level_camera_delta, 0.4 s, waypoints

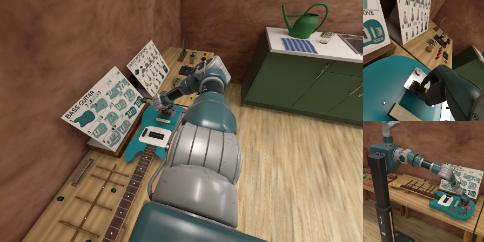R -110 693 602, -2 100 0, 19 0 98, 5, tips 15 33 124, 15 62 125, 7 45 63, -10 42 56, -22 42 51. Base. Head -74 53. Camera 770, 0 80 60, 100 0 0

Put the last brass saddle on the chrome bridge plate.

R500500500500500500505t500496500i500504500r500500500l500500500 B500500500
